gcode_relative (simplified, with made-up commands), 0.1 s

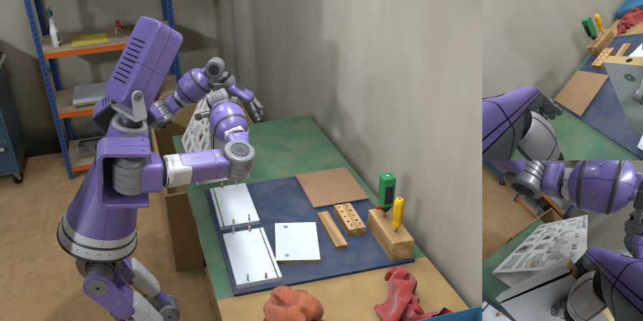R 370 260 1098, 20 4 -98, 1 100 5, 9, tips 16 35 124, 21 59 125, 3 58 124, -13 57 121. L 471 378 1104, 0 0 -100, -90 43 0, 96, tips 15 13 123, 21 -104 125, 4 -106 125, -13 -107 122. Base. Camera 129 -1523 1999, 14 86 -49, 98 -20 -6

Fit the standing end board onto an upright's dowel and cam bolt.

T1 G91 G1 X-4.8 Y4.1 Z-14.5 A-0.9 B-1.1 C1.2 S0.0
T2 G91 G1 X0.0 Y0.0 Z0.0 A0.0 B0.0 C0.0 S95.7
